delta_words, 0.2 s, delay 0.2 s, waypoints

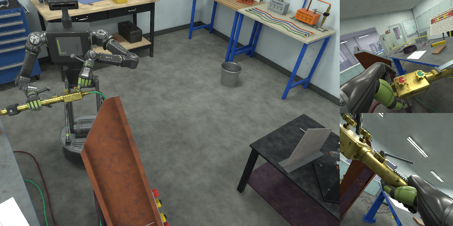R -691 1106 1239, 43 56 -71, 23 -83 -51, 0, tips 75 58 100, 20 33 82, 6 28 75, -8 25 73, -19 25 74. L -481 1003 1357, -25 86 -45, -18 41 89, 55, tips 15 1 124, 15 -94 126, 6 -44 75, -10 -40 65, -21 -39 59. Base. Camera 2141, 4 65 76, 100 -6 0

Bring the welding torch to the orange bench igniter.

R up 4 away 2 tipaway 2 tipright 3t493521489i500498498m500501495r500500497l502500495 L left 38 up 40 away 6 tipaway 1 cw 6 open 1t500500500i500500500m500500500r500501500l500500500
